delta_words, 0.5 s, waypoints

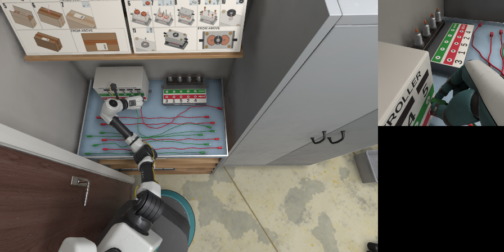R -315 1096 589, -3 79 61, 100 0 4, 0, tips 16 38 124, 16 57 126, 7 45 63, -10 43 56, -22 42 51. Base. Camera 2094, -1 94 34, 100 1 0

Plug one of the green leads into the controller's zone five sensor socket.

R left 2 away 10 tipaway 0t506533483i507466481m500500501r500500500l500500500 B500501500
